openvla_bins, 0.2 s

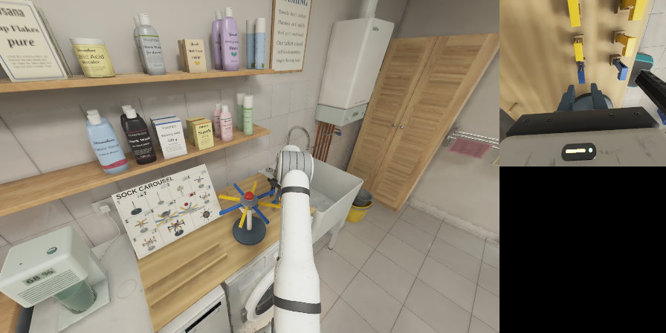R 134 163 972, -16 90 41, 61 41 -67, 30. Base. Camera 1658, 0 -85 -52

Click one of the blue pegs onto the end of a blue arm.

128 136 134 128 128 128 70 128 128 128
